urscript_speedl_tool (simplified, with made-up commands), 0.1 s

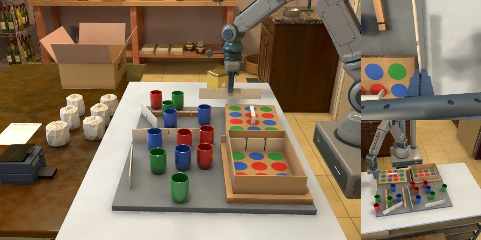R 195 532 1394, 0 100 0, 2 0 100, 2. Base. Camera 632, 0 43 90, 100 0 0

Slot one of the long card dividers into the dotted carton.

speedl(in_tool([-0.005, -0.086, -0.182, -0.01, 0.01, -0.26]), a=5)
rq_move(245)
set_base([0.000, 0.000, 0.00])
